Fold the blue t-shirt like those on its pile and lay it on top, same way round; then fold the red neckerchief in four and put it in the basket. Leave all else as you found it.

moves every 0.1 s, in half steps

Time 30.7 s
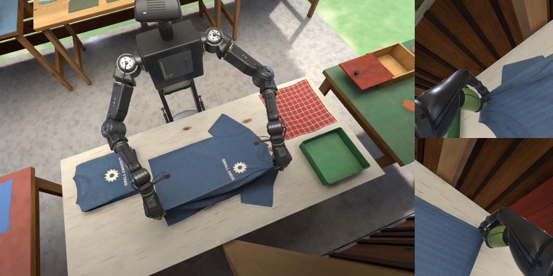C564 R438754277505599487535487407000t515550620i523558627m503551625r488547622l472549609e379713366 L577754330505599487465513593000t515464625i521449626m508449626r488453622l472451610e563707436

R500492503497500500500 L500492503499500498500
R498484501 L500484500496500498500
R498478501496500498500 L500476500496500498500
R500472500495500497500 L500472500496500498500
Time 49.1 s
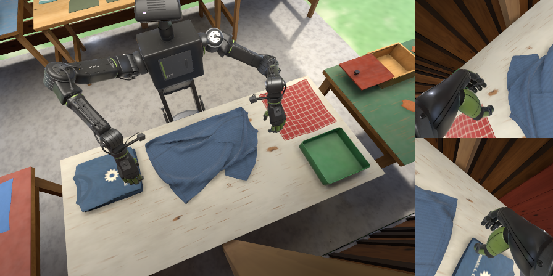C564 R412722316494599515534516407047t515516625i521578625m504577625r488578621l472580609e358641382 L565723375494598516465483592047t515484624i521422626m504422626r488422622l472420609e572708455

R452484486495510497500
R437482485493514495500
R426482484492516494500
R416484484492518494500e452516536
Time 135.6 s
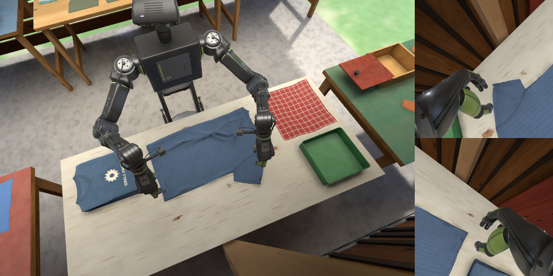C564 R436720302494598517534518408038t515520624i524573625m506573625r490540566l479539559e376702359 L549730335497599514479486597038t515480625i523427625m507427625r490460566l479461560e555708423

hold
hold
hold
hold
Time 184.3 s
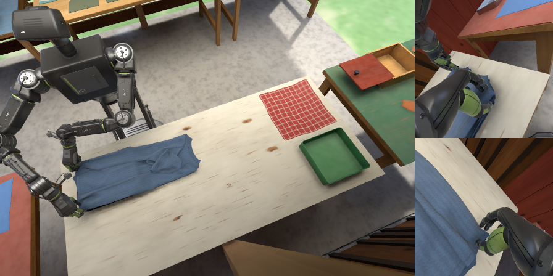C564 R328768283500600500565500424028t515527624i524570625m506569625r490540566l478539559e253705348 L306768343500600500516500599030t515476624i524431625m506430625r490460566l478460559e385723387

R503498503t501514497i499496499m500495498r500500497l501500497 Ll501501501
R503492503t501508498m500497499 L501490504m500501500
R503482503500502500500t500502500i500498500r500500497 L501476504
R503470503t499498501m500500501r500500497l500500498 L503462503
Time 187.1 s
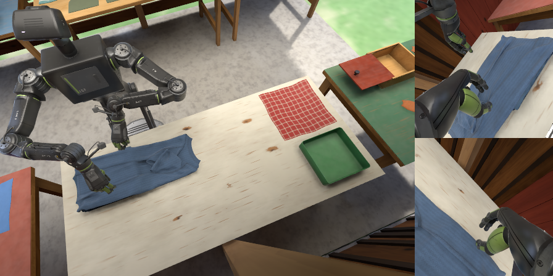C564 R379733306500600500558500419029t515525624i524569626m506569625r490540565l479539560e288692338 L382737361500600500508500600030t515476624i524431625m507431626r490460566l479461560e454701413

hold
L498502501
hold
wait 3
R497502500
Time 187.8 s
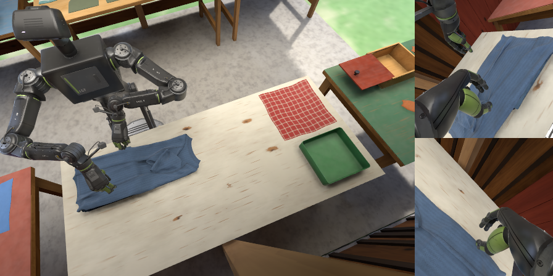C564 R379733306500600500558500419029t515525624i524569626m506569625r490540565l479539560e288692338 L382737361500600500508500600030t515476624i524431625m507431626r490460566l479461560e455701414

L497502500
hold
hold
L500500503
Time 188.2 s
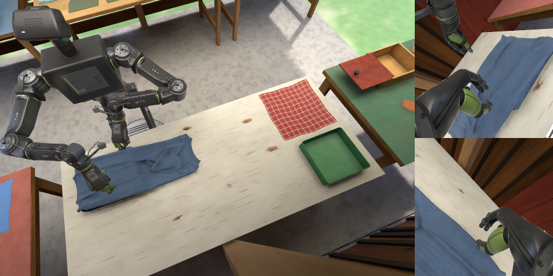C564 R378733306500600500558500419029t515525624i524569626m506569625r490540565l479539560e288693338 L382738361500600500508500600030t515476624i524431625m507431626r490460566l479461560e455701414

B500503500
B500510500
B499522500
R504500505 B498534500
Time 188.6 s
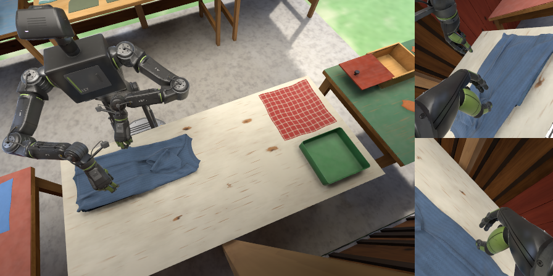C564 R383733308500600501558500419029t515525624i524569626m506569625r490540565l479539560e292693339 L387738363500600501508499600030t515476624i524431625m507431626r490460566l479461560e459701416

B498544500
B498551499
B498555499
B498557499
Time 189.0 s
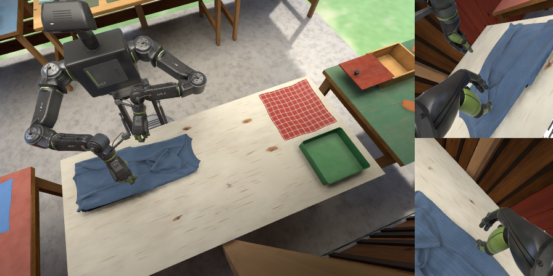C564 R405733317500600500558500418029t515525624i524569626m506569625r490540565l479539560e312693348 L408738372500600500508500600030t515476624i524431625m507431626r490460566l479461560e479701424

B498554500
B498550500
B498543500
B499533500
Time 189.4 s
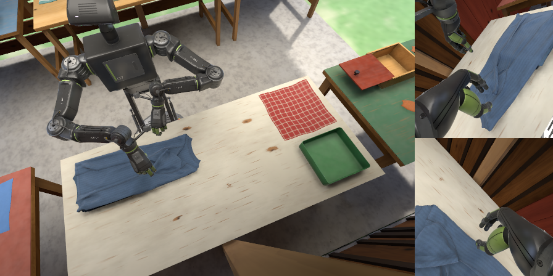C564 R425733326499600500558500418029t515525624i524569626m506569625r490540565l479539560e332693357 L428738381500600500508500600030t515476624i524431625m507431626r490460566l479461560e499701433

B499522500
B499510500
hold
hold
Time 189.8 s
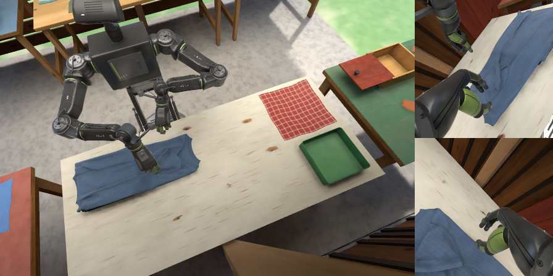C564 R428733327500600500558500418029t515525624i524569626m506569625r490540565l479539560e337693359 L431738382500600500508500600030t515476624i524431625m507431626r490460566l479461560e504701435

hold
hold
hold
hold
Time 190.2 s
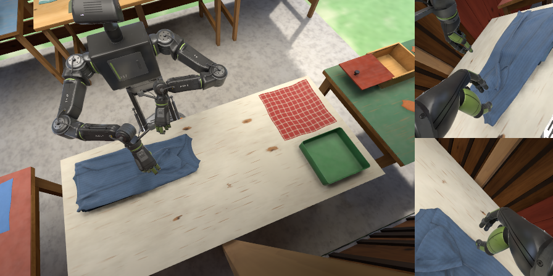C564 R428733327500600500558500418029t515525624i524569626m506569625r490540565l479539560e337693359 L431738382500600500508500600030t515476624i524431625m507431626r490460566l479461560e504701435

hold
R519506507500498500500t500501500i500498500m500499500 L511508504t500498500i500502500m500502499
R544512515500494500500t501505499i500497499l500500499 L525516508t500495499i500503499m500504498l500500499
R568522521500492500500t500501500i500499500m500501500l501500500 L540528510t500498500i500501500m500501500l500499500
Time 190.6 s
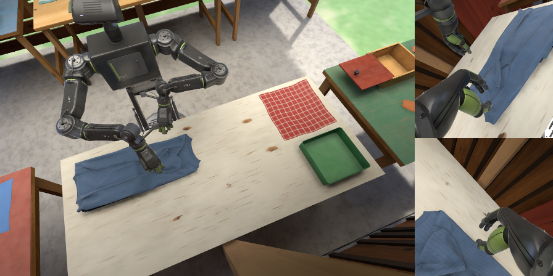C564 R434734329500600500560501420025t515527624i524567625m506568625r490540565l479539559e342693359 L435740383500600500508500600025t515473624i524433625m507434624r490460566l479461559e506702438

R580532524500490500500m500499500 L546536511t500493498i499504499m500504499r500500499l500500499
R582540525499488498500 L547542510t500502501i500498501m500499501r500500501l500500501
R577544524499488498500 L545544509t500494499i500503499m500503499r500500499l500500499
R571550522499490498500e565518521 L539546509t500503502i501498501m500498501r500500501l500500501
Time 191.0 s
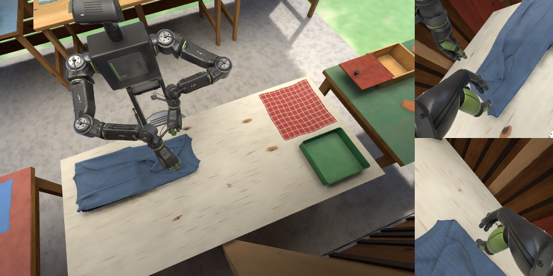C564 R452743334500600501567501426026t515526624i524568626m506567625r490540566l479539560e357697362 L445749384500600501508500600020t515470623i524434625m507435624r490460566l479461559e511704450

R565554518499490498500e563514522 L535548510499498498500t500502501
R558556516499488498500e556522526 L531548508i500498501
R553560516499488498500 L525550505
R546568514500488500500 L522554505
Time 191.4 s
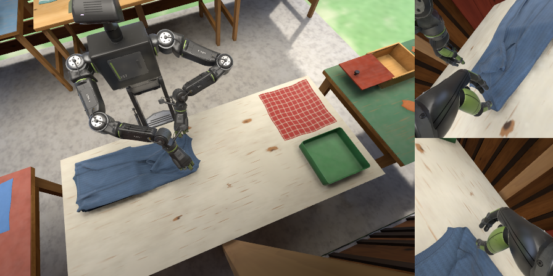C564 R465756337500600500573500432026t515526624i524568626m506567625r490540566l479539560e370702368 L452760386500600500507500600025t515473625i524433626m507433625r490460566l478461560e513706458

R540574510500490500500 L521556503
R529564507499492498500 L514546504
R518548506499494498500 L508536504
R505526503499496498500 L501518502
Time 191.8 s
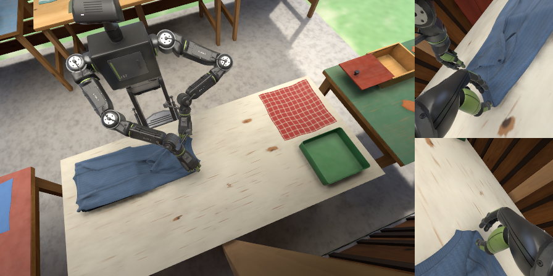C564 R471768339500600500577500436026t515526624i524568626m506567625r490540566l479539560e379708376 L455769386500600500507500600025t515473625i524433626m507433625r490460566l478461560e513709462

L498506501
hold
R498500501
hold
R498500501
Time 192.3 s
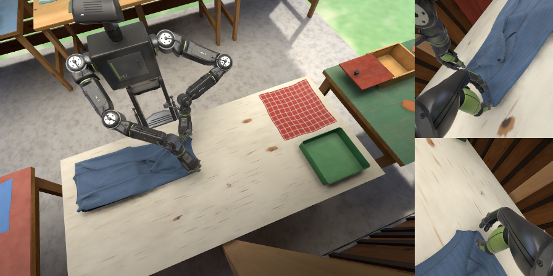C564 R471769339500600500577500437026t515526624i524568626m506567625r490540566l479539560e379709376 L455769386500600500507500600025t515473625i524433626m507433625r490460566l478461560e513710462

hold
L497498500
R497500500 L494498500
hold
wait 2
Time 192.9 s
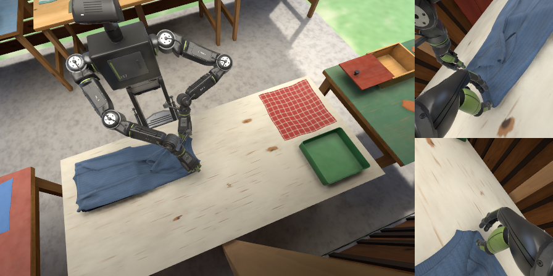C564 R471769338500600500577500436026t515526624i524568626m506567625r490540566l479539560e379709376 L454769386500600500507500600025t515473625i524433626m507433625r490460566l478461560e512710462

R494506500 L497508500
R489518499 L496520498
R486528499 L493528495
R487532500 L492530494
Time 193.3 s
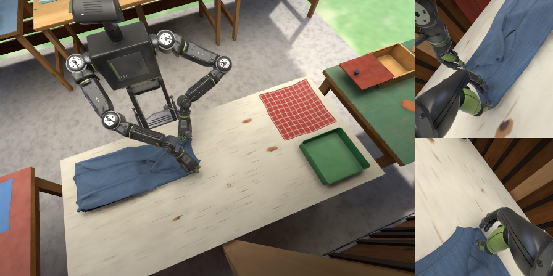C564 R469773338500600500577500436026t515526624i524568626m506567625r490540566l479539560e378710376 L454773385500600500507500600025t515473625i524433626m507433625r490460566l478461560e512712461

R489532499 L493530495500502500500
R486532499 L493530495
R489526499 L495526497
R494516500 L497516500
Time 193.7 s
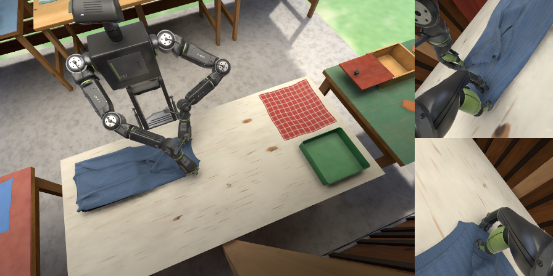C564 R467779338501600500577500437026t515526624i524568626m506567625r490540566l479539560e377714377 L453778383500600500508500600025t515474625i524434625m507433625r490460566l478461560e510715460

R497508500 L498510501
R496508501
Lm500499500
Rm500501501
L498506504i501498500
R496510501i500499500m501501501 Lm500498500
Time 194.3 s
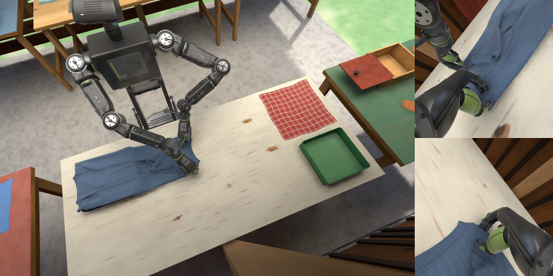C564 R467779338501600500577499437026t515526624i524567625m506567625r490540566l479539560e377714377 L453778384500600499508501600026t515474625i524433625m507433625r490460566l478461560e510715460

R496508501 L500508503t499500499i501498500
Rt500501500
Rm500501500 Li500498501m499499501
hold
Lt501494499i499501500m500502500r500500499l500500499
Rm500501500 Lt501488498i499505499m500505498r500500497l501500497
Lt501485497i499506499m500506498
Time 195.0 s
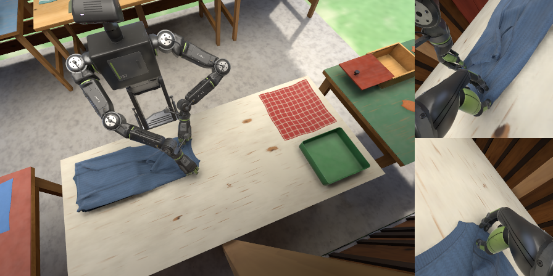C564 R467779338501600500577499437026t515526624i524567626m507567625r490540566l479539560e377714377 L453778383500600499508501600016t516467623i523435625m506435624r490460565l479461558e510715460

Rt500505500i500494500m500495500 Lt502480493i499510497m500510496r500500497
L500508503t503473487i498516494m500514494r500500497l501500497
Ri500494500 Lt503476487i498516494m499514494r500500497
Rt500505500i500494500m500495500 Lt503479489r500500497
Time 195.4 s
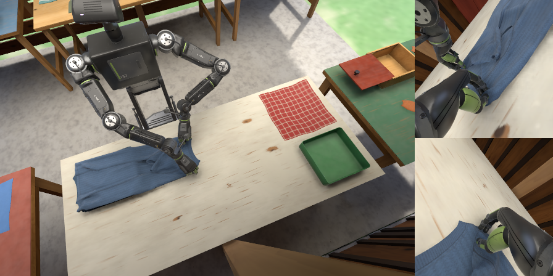C564 R467779338501600500577499437018t515529625i524562626m507563625r490540566l479539560e377714377 L453779383500600499508501600000t516455619i522440623m506442622r490460561l479461555e510715460

Rt500505500i500494500m500495500 L498508504t503479489r500500497l500500498
Rt500506500i499493500m500495500 Lt503478488i499516494m500512495l500500498
R497508500t500507499i499493499m500495500 L501508504t503477488r500499497l500500498
Rt500507499i500493499m500495500 Li498516494m500513494l500499498
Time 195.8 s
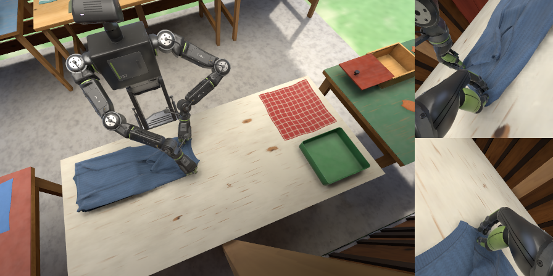C564 R468779338501600500577499437008t515533625i524555626m507556625r490540566l479539560e377714377 L453779383500600499508501600000t516455620i524441624m506443623r491460558l479461553e510715460

R496508501t500508499i500493499m500495500 Lt503476487i497516494
Rt500502500m500495500 Li497517494m500514494r499499499
Ri499494499m500494500 Lt503475487l500499499
Rt500501499m500493499 Lr499499499
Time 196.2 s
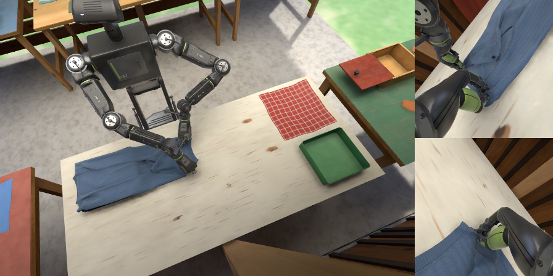C564 R468779337501600500577499437003t515533626i524550626m507552626r490540566l479539560e377714377 L453779383500600499508501600000t517456620i525442624m508444624r490459557l478459551e510715460

Rt500506499i499498500m499498499 Lt503473486i496518493m498514493r500498499l500499499
Rt501521493i497493497m498492495r500500499l500500499 Lm497515492
Rt503535485i496487493m498486491r500500497l500500497
R496506501t506543477i494482490m498482488 Lt503472485i494518493m499516492
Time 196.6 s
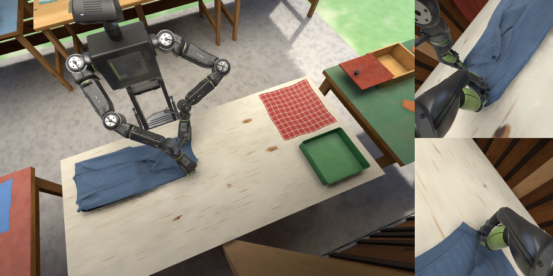C564 R467779338501600500577500437000t514534625i521548625m505549625r490540564l479539558e377714377 L453779383500600499508501600000t517455621i526444624m502446623r490457556l478459551e510715460

Rr500500497
R496508498r500500497l500500498
Rt506542478l501500498 L501510504t505472484i497519492
Ri493482491r500500497l501501498 Lt505471484
Rr500500497l500501498 L503508503
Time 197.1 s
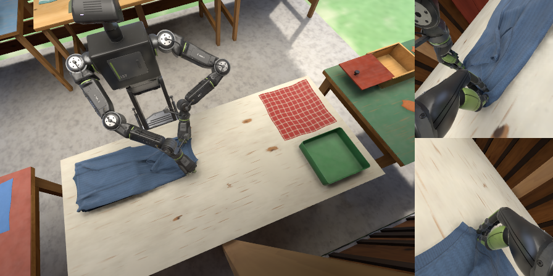C564 R467779338500600500577500437000t515535625i525549625m506549624r491540560l479540555e377714377 L452778383499600499508501600000t515455622i521443625m501447623r490457556l478459551e510715460

Rl500500498
Ri493482491r499501498l500500498
Rl500501498 Lt505471483i498520491
hold
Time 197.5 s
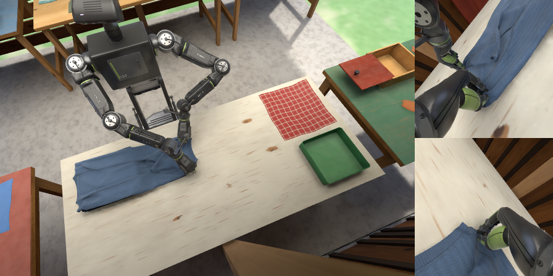C564 R467779338501600500577500437000t515535625i524549625m506549624r490541557l479541552e377714377 L452778383499600499508501600000t514455622i517442625m501447623r490457556l478459551e510715460

Rr500501499 Li500521491
Rr500501499l500501499
hold
Rr500501499 L503510503
Rr500502499 L503510503
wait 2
R496498498 L501500504
R495486497 L498488504
